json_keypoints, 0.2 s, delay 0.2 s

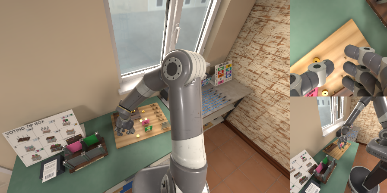R 454 220 202, 6 11 -99, 49 87 12, 14, tips 0 -20 176, 30 18 178, 0 18 178, -30 18 178. Base. Camera 21 144 963, 71 -11 -70, -15 -99 0
{"arm": {"points": [446.8, 206.9, 321.4, 446.0, 204.7, 200.2, 462.6, 234.4, 204.4], "thumb": [0.0, -19.8, 175.6], "index": [30.3, 17.9, 177.8], "middle": [0.0, 17.8, 178.0], "ring": [-30.3, 17.6, 178.1]}, "base": [0.0, 0.0, 0.000]}

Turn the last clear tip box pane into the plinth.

{"arm": {"points": [468.3, 99.6, 317.0, 465.5, 96.8, 195.9, 491.4, 119.2, 199.6], "thumb": [0.0, -20.4, 175.5], "index": [30.3, 18.0, 177.8], "middle": [0.0, 17.9, 177.9], "ring": [-30.3, 17.7, 178.0]}}
